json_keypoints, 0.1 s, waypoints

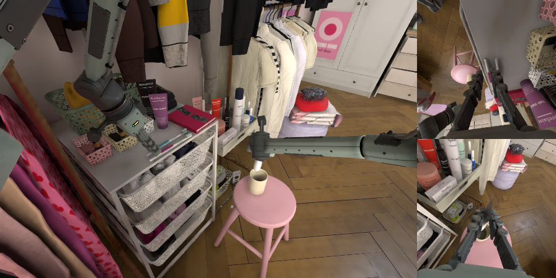R 757 109 665, 78 7 -62, 9 -100 0, 12. L 472 378 774, 35 -9 -93, 28 96 1, 18. Head 26 38. Camera 146 38 1152, 71 35 -62, 44 -90 0
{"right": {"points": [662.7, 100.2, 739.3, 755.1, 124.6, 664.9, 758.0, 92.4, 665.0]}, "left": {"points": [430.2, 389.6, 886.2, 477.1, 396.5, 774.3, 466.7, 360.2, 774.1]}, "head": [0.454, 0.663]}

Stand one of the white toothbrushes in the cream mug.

{"right": {"points": [661.4, 102.4, 725.4, 754.0, 125.2, 651.1, 756.5, 96.5, 651.0]}, "left": {"points": [434.3, 390.7, 874.3, 481.5, 397.2, 762.6, 470.9, 360.9, 762.4]}, "head": [0.454, 0.661]}
